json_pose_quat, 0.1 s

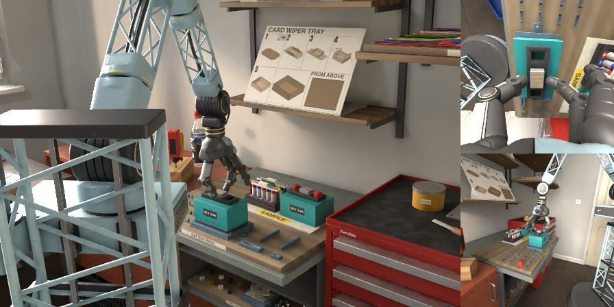R 615 -107 1011, 2 -2 -100, 83 -56 3, 34, tips 0 -30 175, 30 96 175, 0 27 178, -30 98 175. Base. Camera -934 -416 1633, 94 16 -31, 16 -99 -4
{"arm": {"position": [0.615, -0.107, 1.011], "rotation": [0.015, 0.882, 0.471, 0.004], "gripper": 0.034, "thumb": [0.000, -0.030, 0.175], "index": [0.030, 0.096, 0.175], "middle": [0.000, 0.027, 0.178], "ring": [-0.030, 0.098, 0.175]}, "base": [0.000, 0.000, 0.000]}

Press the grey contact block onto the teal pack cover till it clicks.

{"arm": {"position": [0.615, -0.107, 1.015], "gripper": 0.027, "thumb": [0.000, -0.026, 0.175], "index": [0.030, 0.125, 0.157], "middle": [0.000, 0.023, 0.178], "ring": [-0.030, 0.125, 0.157]}}
